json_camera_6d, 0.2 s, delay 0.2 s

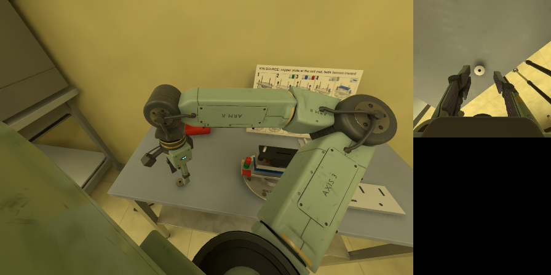R -82 113 458, 0 71 70, 61 56 -57, 48. Base. Head 33 45. Camera 1329, 0 -71 -71
{"arm": {"position": [-0.082, 0.113, 0.458], "rotation": [0.794, -0.428, 0.432, 0.608, 0.556, -0.567], "gripper": 0.048}, "base": [0.000, 0.000, 0.000], "head": [0.578, 0.785]}

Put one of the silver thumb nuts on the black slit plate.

{"arm": {"position": [-0.094, 0.127, 0.472], "rotation": [0.778, -0.442, 0.447, 0.629, 0.554, -0.546], "gripper": 0.048}, "base": [0.000, 0.000, 0.000], "head": [0.575, 0.786]}
